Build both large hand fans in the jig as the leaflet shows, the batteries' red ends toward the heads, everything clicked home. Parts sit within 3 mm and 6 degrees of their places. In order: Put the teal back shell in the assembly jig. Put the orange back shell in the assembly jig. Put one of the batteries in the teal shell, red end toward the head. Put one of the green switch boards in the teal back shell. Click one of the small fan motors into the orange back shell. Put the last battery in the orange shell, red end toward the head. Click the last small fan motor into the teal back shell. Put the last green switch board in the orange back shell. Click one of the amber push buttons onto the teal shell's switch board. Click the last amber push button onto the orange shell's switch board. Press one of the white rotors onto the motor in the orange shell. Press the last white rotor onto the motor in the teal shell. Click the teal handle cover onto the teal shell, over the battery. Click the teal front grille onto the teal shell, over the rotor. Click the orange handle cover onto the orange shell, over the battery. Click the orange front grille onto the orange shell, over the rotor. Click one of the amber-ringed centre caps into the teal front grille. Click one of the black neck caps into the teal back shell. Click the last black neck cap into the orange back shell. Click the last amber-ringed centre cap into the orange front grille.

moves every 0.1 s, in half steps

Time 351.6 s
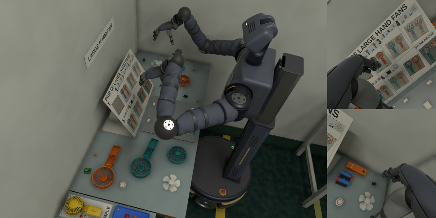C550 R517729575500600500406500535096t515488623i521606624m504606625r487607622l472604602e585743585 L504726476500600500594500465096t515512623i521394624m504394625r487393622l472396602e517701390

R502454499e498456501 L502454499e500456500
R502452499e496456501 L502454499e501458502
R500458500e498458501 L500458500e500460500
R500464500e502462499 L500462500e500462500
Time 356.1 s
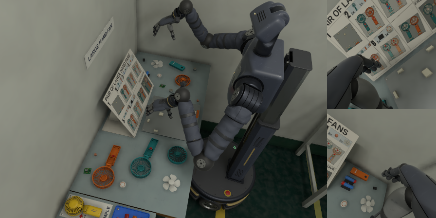C550 R517716565500600500404501529096t515488623i521606624m504606625r487607622l472604602e586729579 L516759452501600500596499471096t515512623i521394624m504394625r487393622l472396602e568754383

R506494492 L507496494 B449497561
B443497566
B440496570
B438496572
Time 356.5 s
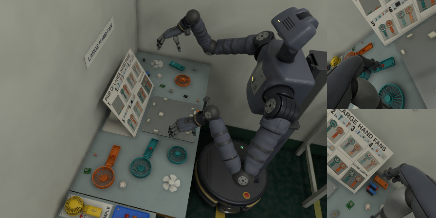C550 R525715533500600500400500509096t515488623i521606624m504606625r487607622l472604602e588729562 L546758423500600500600500491096t515512623i521394624m504394625r487393622l472396602e611754366

B440496570
B444496564
B450497558
B458498547
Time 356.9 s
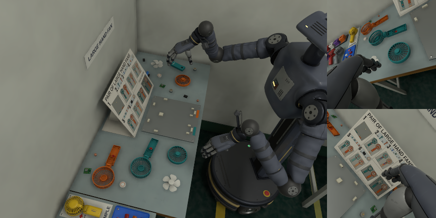C550 R539715504500600500401500488096t515488623i521606624m504606625r487607622l472604602e595729545 L583758400500600500599500512096t515512623i521394624m504394625r487393622l472396602e657754358

B468499536
R495504504 B479499524
L494502502 B492499511
R495504504 B504499507
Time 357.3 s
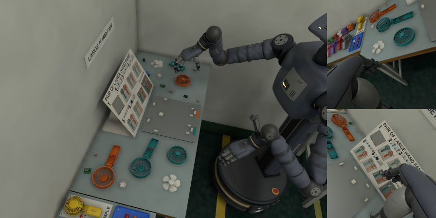C550 R546715494500600500402500480096t515488623i521606624m504606625r487607622l472604602e599729539 L598758394499600500598501520096t515512623i521394624m504394625r487393622l472396602e675754357

B516500515
R494502500 B528500530
R493500491 B538501542
B547502551
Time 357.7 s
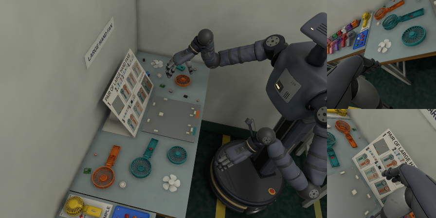C550 R536715485500600500403500475096t515488623i521606624m504606625r487607622l472604602e583729530 L593758388500600500597500525096t515512623i521394624m504394625r487393622l472396602e672754354

B555503559
L499502498 B560503563
R499502498 B563504566
L501500498 B564504567
